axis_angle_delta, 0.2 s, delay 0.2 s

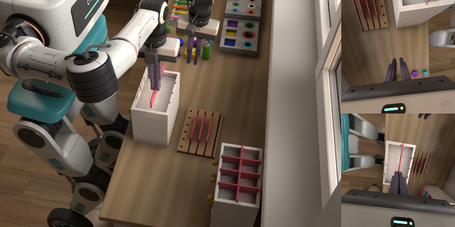R 344 -54 204, 1 0 -100, 100 8 1, 3. L 393 186 108, -7 0 -100, -99 -8 7, 13. Base. Camera 638 -865 1090, -19 62 -76, 95 30 0

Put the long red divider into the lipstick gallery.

right position: -0.6 0.0 -0.3; rotation: 0.11 0.99 -0.04 0.5; gripper: 0.0
left position: 0.0 0.0 0.0
base: 0.0 0.0 0.0
